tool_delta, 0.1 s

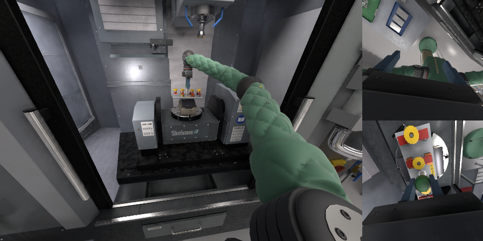R 53 225 973, 0 100 -2, 13 -2 -99, 34. L -419 -106 49, 0 100 0, 82 0 57, 110. Base. Head -35 28. Camera 764, 0 48 88, 100 0 0

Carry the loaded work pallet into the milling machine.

R500501499500500500467 L499500500 B500500500
